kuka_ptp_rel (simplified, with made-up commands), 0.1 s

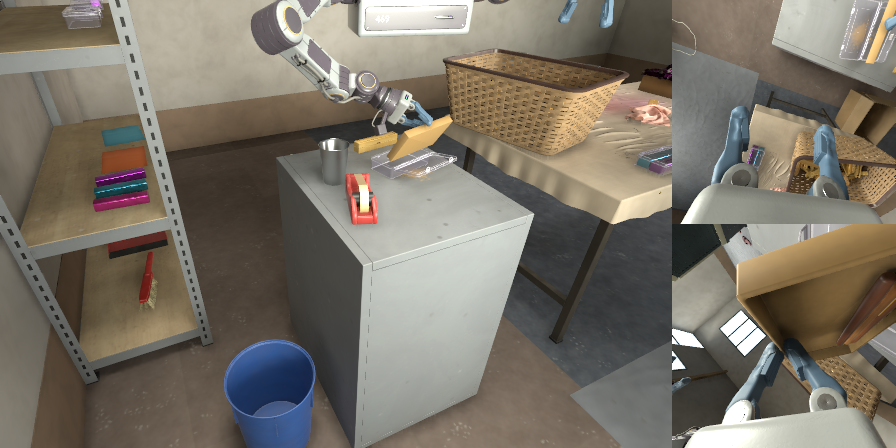R joints 78 32 30 131 -41 24 -20, 225 1 847, 27 85 -46, -48 -29 -83, 1. L joints 155 38 43 109 73 -44 78, 355 254 1093, 4 -3 -100, -94 -35 -2, 72. Torso joints 475. Base. Camera 1170 -370 1204, -82 12 -56, 15 99 0

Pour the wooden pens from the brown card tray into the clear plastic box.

R: PTP_REL {A1 -3.94, A2 0.65, A3 -0.51, A4 -1.55, A5 -4.34, A6 -4.51, A7 -6.17}
R: GRIP(0.0)
